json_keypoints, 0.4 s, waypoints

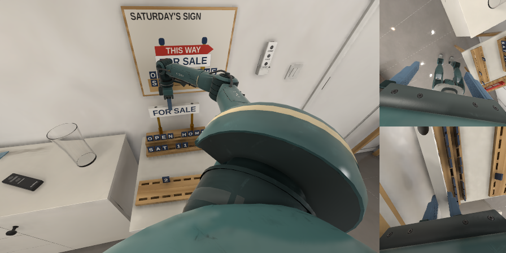R 500 -546 267, -1 -2 -100, -67 74 -1, 23. L 383 163 541, 0 0 -100, 0 -100 0, 110. Base. Head -58 40. Camera 74 -72 649, 41 -65 -64, -85 -53 0
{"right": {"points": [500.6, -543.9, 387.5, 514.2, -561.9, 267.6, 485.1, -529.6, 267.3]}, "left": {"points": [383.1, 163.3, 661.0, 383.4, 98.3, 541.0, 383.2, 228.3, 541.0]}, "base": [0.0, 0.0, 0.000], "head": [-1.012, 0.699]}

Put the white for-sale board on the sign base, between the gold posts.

{"right": {"points": [500.6, -544.0, 353.6, 506.3, -553.3, 233.7, 492.9, -538.5, 233.5]}, "left": {"points": [383.2, 163.5, 661.0, 383.4, 98.5, 541.0, 383.3, 228.5, 541.0]}, "base": [-0.1, 0.0, 0.000], "head": [-1.009, 0.698]}
